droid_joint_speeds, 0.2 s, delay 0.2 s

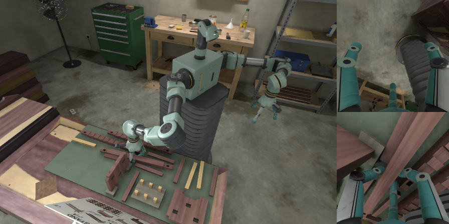R joints 93 44 120 131 -44 -79 82, 46 -532 43, 3 -4 -100, -50 87 -5, 29, tips 0 -29 147, 15 12 145, -17 12 145. L joints 94 33 -85 114 -123 118 -48, 436 121 229, 0 0 -100, 0 -100 0, 142, tips 0 82 147, 71 -41 147, -71 -41 147. Torso joints 335. Base. Camera 615 -856 969, -52 53 -67, 70 71 3

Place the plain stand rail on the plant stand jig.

[0.36, -0.22, -1.02, 0.16, -0.60, -0.46, 0.37, 0.90, 0.000, -0.006, 0.005, 0.005, 0.000, 0.005, -0.005, 0.005, 0.005, 0.00, 0.00, 0.00, 0.00, 0.00, 0.00, 0.00, 0.00, 0.000, 0.000, 0.000, 0.000, 0.000, 0.000, 0.000, 0.000, 0.000, 0.000, 0.000, 0.000, 0.00]
